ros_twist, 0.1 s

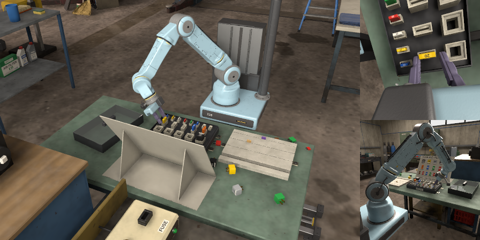R 493 -174 60, 0 57 -82, 100 -1 0, 36. Base. Camera 1688 454 941, -76 -34 -56, -41 91 -1

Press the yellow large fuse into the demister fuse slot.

twist: {linear: {x: -0.001, y: -0.002, z: 0.076}, angular: {x: 0.00, y: 0.00, z: 0.00}}
gripper: {position: 0.036}
cmd_vel: {linear: {x: 0.000, y: 0.000}, angular: {z: 0.00}}
